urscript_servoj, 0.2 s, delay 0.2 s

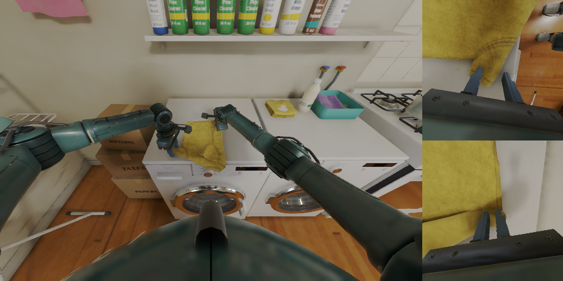R joints 63 -4 -51 30 30 -43 -71, 735 -30 875, 65 18 -74, 72 17 68, 13. L joints 75 34 -89 82 76 -77 -52, 533 169 873, 8 -2 -100, -97 21 -8, 40. Torso joints 428. Base. Head 0 45. Camera 110 0 1358, 71 0 -71, 0 -100 0
servoj([1.0929, -0.0752, -0.8854, 0.5284, 0.5254, -0.7500, -1.2418]) # right
rq_move(224) # right
servoj([1.3054, 0.5887, -1.5569, 1.4380, 1.3187, -1.3444, -0.9139]) # left
rq_move(161) # left
set_torso([0.428])
set_base([0.000, 0.000, 0.0000])
set_head([-0.0004, 0.7844])

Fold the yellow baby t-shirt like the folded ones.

servoj([1.0935, -0.0764, -0.8850, 0.5243, 0.5267, -0.7489, -1.2438]) # right
servoj([1.2941, 0.5811, -1.5599, 1.4212, 1.3123, -1.3326, -0.9205]) # left
